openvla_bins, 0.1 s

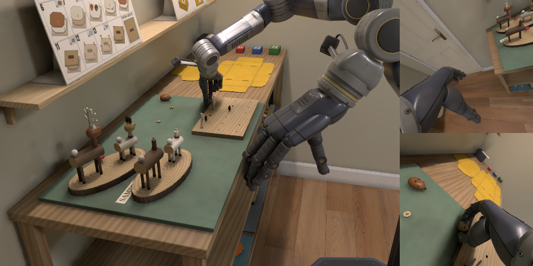R 26 -122 1409, 4 87 49, 13 -49 86, 37, tips 15 21 124, 24 73 125, 6 73 125, -10 40 66, -21 39 60. L 134 59 605, 4 89 46, 99 -9 9, 96, tips 15 12 123, 21 -106 124, 4 -106 125, -13 -107 122, -28 -104 102. Base. Camera 565, -3 -89 -45

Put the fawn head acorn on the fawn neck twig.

128 129 128 128 128 128 98 128 128 128 128 128 128 128 128 128 128 128 128 128 128 128 128 128 128 128 128 128 255 128 128 128 128 128 128 128 128 128 128 128 128 128 128 128 128 128 128
